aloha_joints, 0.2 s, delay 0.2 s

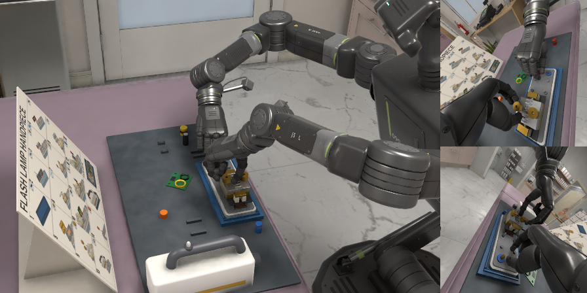R joints 101 67 -86 102 129 -52 -58, 523 -206 54, 5 26 -97, 20 94 26, 3, tips 15 34 124, 16 61 125, 6 44 74, -10 40 66, -21 39 60. L joints 131 14 -108 97 86 -46 44, 546 -86 102, -1 0 -100, -69 72 1, 24, tips 15 -27 124, 23 -67 125, 6 -67 125, -10 -41 63, -22 -40 56. Torso joints 93. Camera 922 867 950, -28 -75 -60, -94 33 3
[2.286, 0.242, -1.889, 1.694, 1.495, -0.804, 0.767, 0.25, 0.015, -0.027, 0.124, 0.023, -0.067, 0.125, 0.006, -0.067, 0.125, -0.010, -0.041, 0.063, -0.022, -0.040, 0.056, 1.765, 1.166, -1.509, 1.786, 2.244, -0.911, -1.014, 0.03, 0.015, 0.034, 0.124, 0.016, 0.061, 0.125, 0.006, 0.044, 0.074, -0.010, 0.040, 0.066, -0.021, 0.039, 0.060, 0.093]

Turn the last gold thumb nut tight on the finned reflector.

[2.329, 0.041, -1.880, 1.663, 1.331, -1.280, 1.696, 0.25, 0.014, -0.027, 0.124, 0.023, -0.067, 0.125, 0.006, -0.066, 0.125, -0.010, -0.041, 0.066, -0.022, -0.040, 0.058, 1.751, 1.165, -1.515, 1.782, 2.244, -0.905, -1.029, 0.20, 0.013, 0.018, 0.126, 0.016, 0.061, 0.125, 0.006, 0.044, 0.075, -0.010, 0.040, 0.066, -0.021, 0.039, 0.060, 0.093]
